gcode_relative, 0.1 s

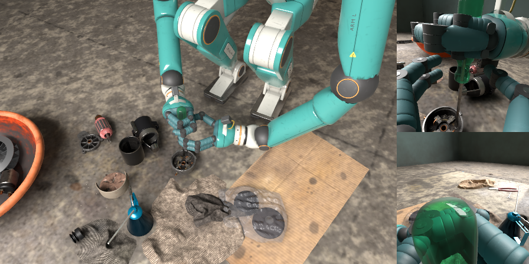R 446 9 204, 72 69 -2, 69 -72 4, 0, tips 0 19 108, 12 -32 58, -12 -31 58. L 387 -34 159, 44 -89 7, -90 -44 6, 60, tips 0 39 146, 12 -38 146, -12 -37 146. Camera 828 325 846, -51 -36 -78, -54 84 -4

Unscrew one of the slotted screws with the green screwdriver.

T2 G91 G1 X-1.9 Y4.5 Z-1.0 A0.0 B0.0 C0.0 S60.0
